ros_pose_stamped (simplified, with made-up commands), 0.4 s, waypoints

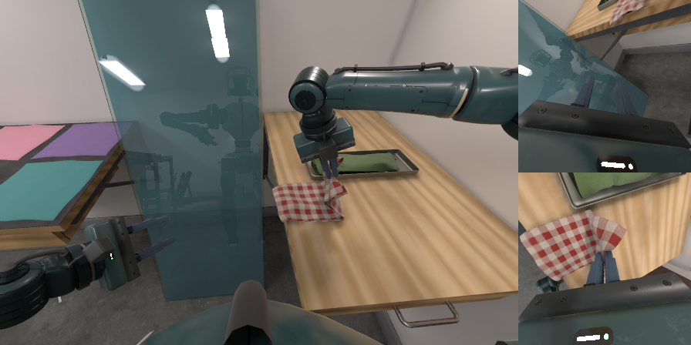R 465 -187 931, -1 -40 -92, 0 -92 40, 5. L 359 189 870, 69 -59 -42, -66 -27 -69, 37. Base. Head -2 42. Camera 113 -3 1251, 74 -3 -67, -4 -100 0
right_pose: {position: {x: 0.4649, y: -0.1871, z: 0.9312}, orientation: {x: 0.979, y: -0.002, z: -0.004, w: 0.204}}
right_gripper: {position: 0.0051}
left_pose: {position: {x: 0.3586, y: 0.1894, z: 0.8703}, orientation: {x: -0.593, y: 0.601, z: -0.535, w: 0.044}}
left_gripper: {position: 0.0369}
base: {forward: 0.0000, left: 0.0000, turn_left: 0.000}
head: {pan: -0.037, tilt: 0.731}

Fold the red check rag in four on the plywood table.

right_pose: {position: {x: 0.4642, y: -0.1527, z: 0.9180}, orientation: {x: 0.951, y: 0.000, z: -0.004, w: 0.311}}
right_gripper: {position: 0.0046}
left_pose: {position: {x: 0.3586, y: 0.1894, z: 0.8692}, orientation: {x: -0.591, y: 0.600, z: -0.537, w: 0.045}}
base: {forward: -0.0002, left: -0.0001, turn_left: 0.000}
